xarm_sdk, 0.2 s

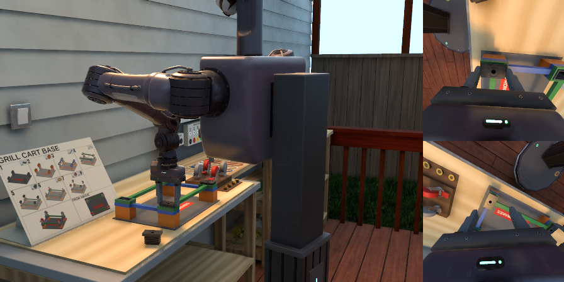R 438 -301 196, 0 0 -100, -71 71 0, 71. L 383 -11 97, 0 -1 -100, 97 23 0, 56. Base. Camera -647 1011 564, 63 -76 -18, -77 -63 0
right.set_servo_cartesian([438.0, -300.8, 195.8, 180.0, -0.2, -135.1])
right.set_gripper_position(552)
left.set_servo_cartesian([383.2, -11.1, 97.1, 179.9, 0.4, 103.4])
left.set_gripper_position(436)
base.move(0.0, 0.0, 0.0)

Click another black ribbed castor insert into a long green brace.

right.set_servo_cartesian([440.5, -301.4, 195.0, 179.9, -0.2, -135.1])
left.set_servo_cartesian([383.2, -10.7, 91.4, 180.2, 0.3, 103.4])
left.set_gripper_position(374)
